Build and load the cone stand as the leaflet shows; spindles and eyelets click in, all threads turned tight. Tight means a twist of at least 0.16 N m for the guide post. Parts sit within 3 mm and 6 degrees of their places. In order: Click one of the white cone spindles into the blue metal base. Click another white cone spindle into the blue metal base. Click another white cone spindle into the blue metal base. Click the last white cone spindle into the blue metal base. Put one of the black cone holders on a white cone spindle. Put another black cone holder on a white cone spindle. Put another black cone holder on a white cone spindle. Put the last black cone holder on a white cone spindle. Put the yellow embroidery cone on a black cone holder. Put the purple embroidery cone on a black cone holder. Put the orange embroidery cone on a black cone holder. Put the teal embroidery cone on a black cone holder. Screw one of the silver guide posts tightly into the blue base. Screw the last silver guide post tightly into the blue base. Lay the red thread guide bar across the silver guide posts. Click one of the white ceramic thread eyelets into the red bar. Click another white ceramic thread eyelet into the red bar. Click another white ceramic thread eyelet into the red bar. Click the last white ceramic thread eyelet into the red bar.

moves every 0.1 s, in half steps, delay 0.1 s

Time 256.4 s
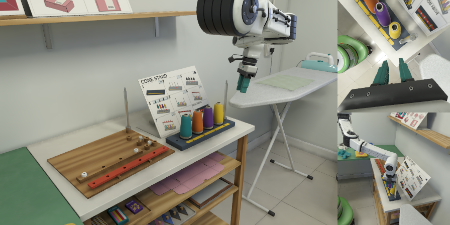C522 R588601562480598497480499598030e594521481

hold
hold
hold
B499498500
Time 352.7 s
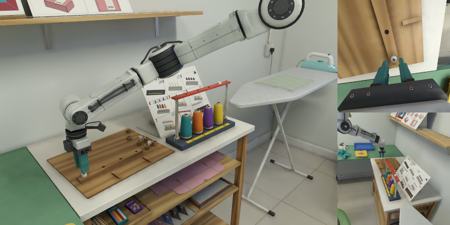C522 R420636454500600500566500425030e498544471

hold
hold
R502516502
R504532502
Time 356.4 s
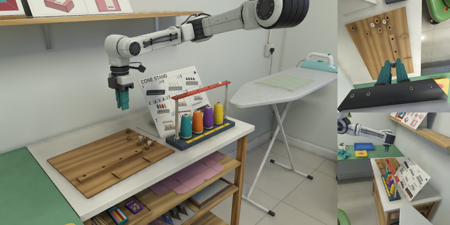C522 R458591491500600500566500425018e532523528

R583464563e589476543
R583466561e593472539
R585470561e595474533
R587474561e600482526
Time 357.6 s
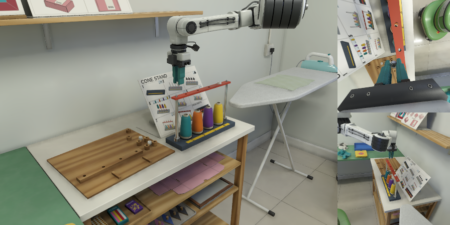C522 R515580530500600500566500425018e601513540

R597514551e596496469
R595516551e589490467
R585516549
R575516545
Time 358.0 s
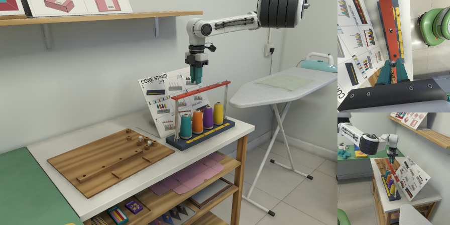C522 R534583541500600500566500425018e619512534

R561514539
R549514533
R532510525
R518506518
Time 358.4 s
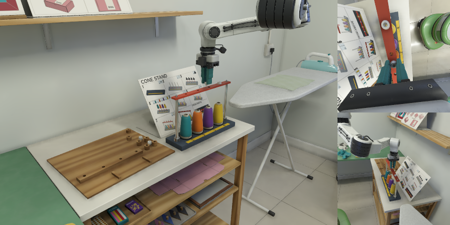C522 R545586548500600500566500425018e627513529

R508504508
R504502504
hold
R500500502
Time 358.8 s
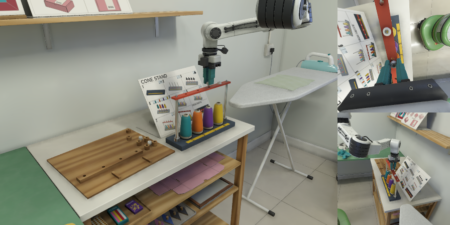C522 R546586549500600500566500425018e628513529

hold
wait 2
R504504504
R506508510
R506512508
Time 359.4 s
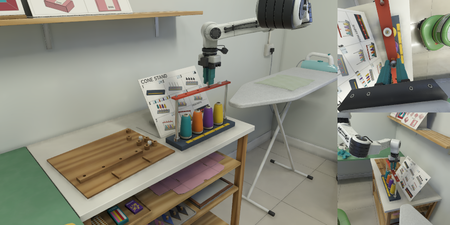C522 R546587550500600500566500425018e628513529

R502512504
R500512500
R500512500
R500510500
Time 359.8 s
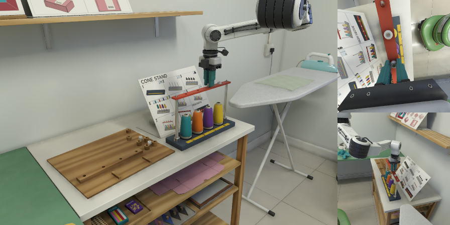C522 R547589551500600500566500425018e628515528

hold
hold
R500512500
R500520498
R500522498
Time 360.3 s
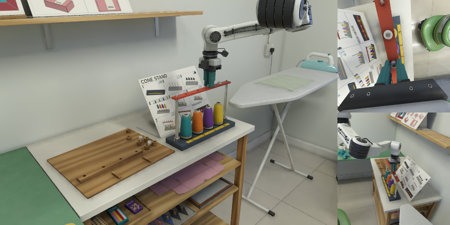C522 R547590551500600500566500425018e628515528

R500520500
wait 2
R500508500
R500500498500500500512
R500498498
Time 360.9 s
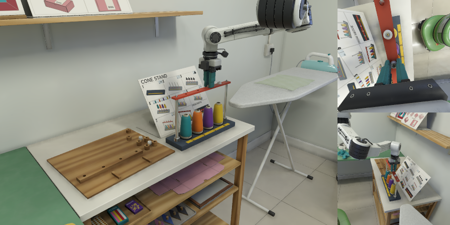C522 R547591551500600500566500425018e628516528

hold
hold
hold
hold
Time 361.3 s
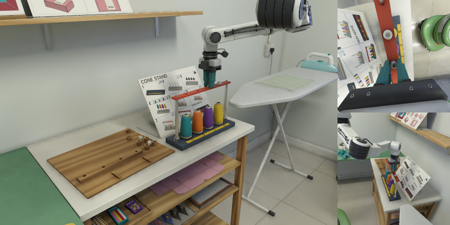C522 R547591551500600500566500425025e628516528

R500496500
R494482496
R486466490e492476508
R470462480500492500500e478472516
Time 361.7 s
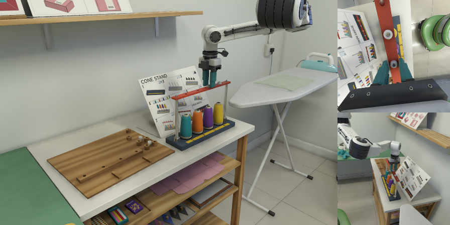C522 R546588550500600500566500425030e628513529

R454466475500484500500
R442476473500474500500
R434486475500466500500
R430500479500462500500
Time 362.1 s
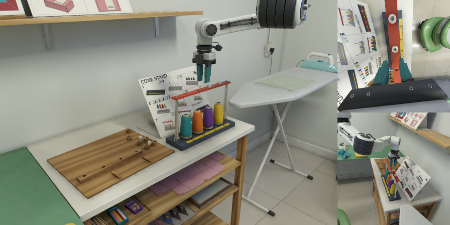C522 R536582545500600500576500435030e619510534

R428508481500462500500
R430514483500462500500
R432520483500462500500
R432524479500462500500
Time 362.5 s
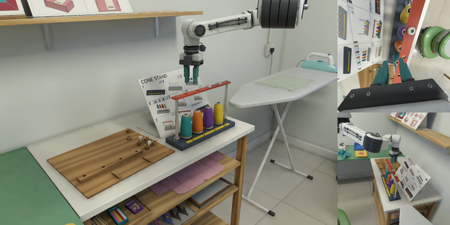C522 R521584541500600500591500458030e604512539

R432524479500462500500
R434526477500462502500e430508513
R438530477500462502500e434512509
R438532475500464500500
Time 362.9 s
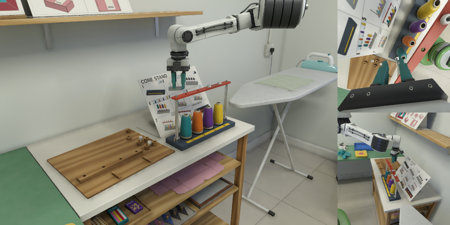C522 R509589537500600500598500481030e593514542

R438532475500462500500
R436532477500462500500
R436530479500462502500
R434528481500462502500
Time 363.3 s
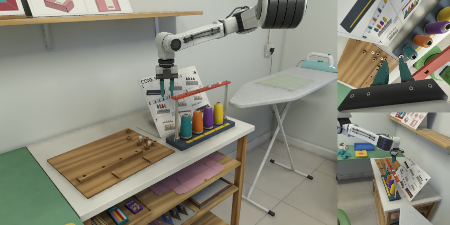C522 R496595532501600500600499508030e579518542

R434526485500462500500
R430524491500462500500
R430524493500462502500e428506487
R436530497500462502500
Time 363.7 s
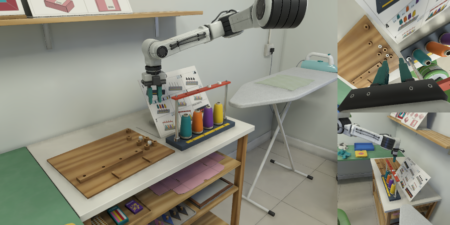C522 R480602529501600500592500538030e560521540

R444540499500464500500
R456556501502464500500
R466564501502462502500
R478570500500462502500
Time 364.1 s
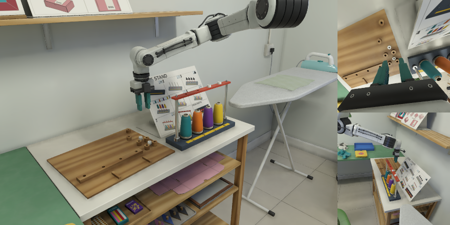C522 R469612528501600500579499562030e549526535

R484570500500462500500
R488568500500464500500e474528480
R492566500500466502500e478526482
R496562500500476502500
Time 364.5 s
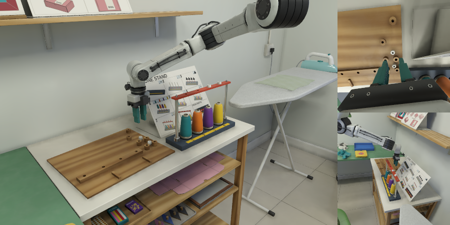C522 R466626528501600500560500580030e544533531

R498556498500488500500
R498540500
R500526500
R500512500502500502500
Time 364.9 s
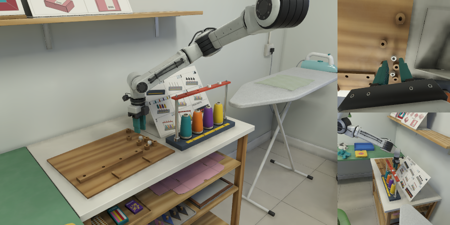C522 R465636528501600500553500585030e541538528

R500506500
hold
R502502500
hold
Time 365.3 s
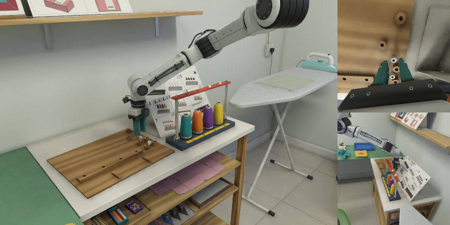C522 R465638528500600500553500585030e542539528

hold
hold
R500516500
R500532500
